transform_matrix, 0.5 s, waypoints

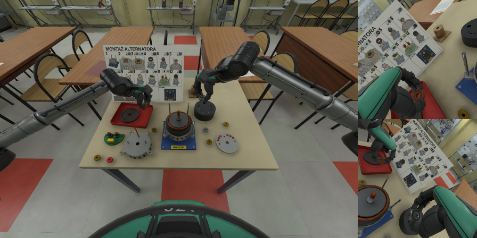R 498 -94 1019, 1 0 -100, 87 49 1, 23, tips 14 25 124, 24 62 124, 6 65 125, -10 43 56, -22 42 51. L 538 159 932, -1 -1 -100, -97 25 1, 23, tips 15 -28 124, 23 -63 125, 6 -68 125, -10 -43 56, -22 -42 51. Base. Head 0 48. Camera 103 0 1365, 63 0 -78, 0 -100 0
right matrix: -0.488 0.873 0.012 0.498 0.873 0.488 -0.002 -0.094 -0.008 0.009 -1.000 1.019; gripper: 0.023; thumb: 0.014 0.025 0.124; index: 0.024 0.062 0.124; middle: 0.006 0.065 0.125; ring: -0.010 0.043 0.056; little: -0.022 0.042 0.051
left matrix: -0.246 -0.969 -0.011 0.538 -0.969 0.246 -0.007 0.159 0.010 0.009 -1.000 0.932; gripper: 0.023; thumb: 0.015 -0.028 0.124; index: 0.023 -0.063 0.125; middle: 0.006 -0.068 0.125; ring: -0.010 -0.043 0.056; little: -0.022 -0.042 0.051
base: 0.000 0.000 0.000
head: -0.002 0.837

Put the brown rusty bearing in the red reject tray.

right matrix: -0.489 0.872 0.011 0.453 0.872 0.489 -0.001 -0.019 -0.006 0.009 -1.000 1.024; gripper: 0.009; thumb: 0.015 0.035 0.122; index: 0.023 0.058 0.123; middle: 0.006 0.059 0.123
left matrix: -0.191 -0.982 -0.008 0.552 -0.982 0.191 -0.008 0.181 0.009 0.006 -1.000 0.888; gripper: 0.008; thumb: 0.017 -0.041 0.120; index: 0.022 -0.058 0.123; middle: 0.006 -0.059 0.122; little: -0.021 -0.041 0.052
